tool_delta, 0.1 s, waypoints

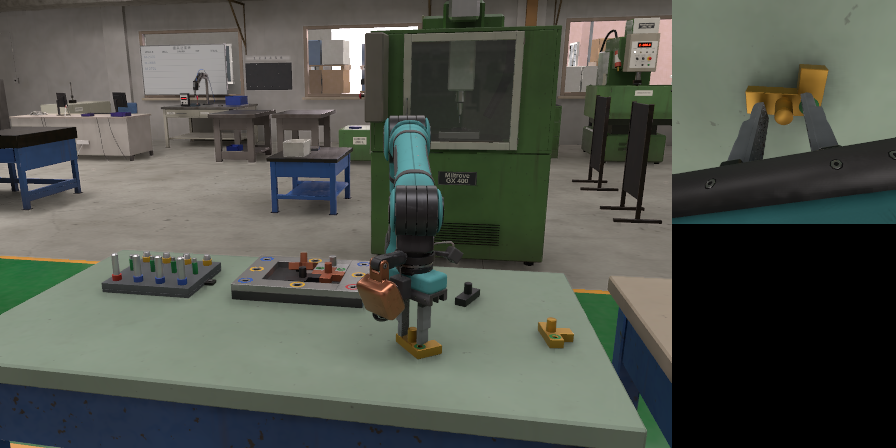R 131 448 933, 0 100 0, 64 0 -76, 34. Camera 1331, 0 26 97, 100 1 0

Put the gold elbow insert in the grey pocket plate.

R500500500500500499473
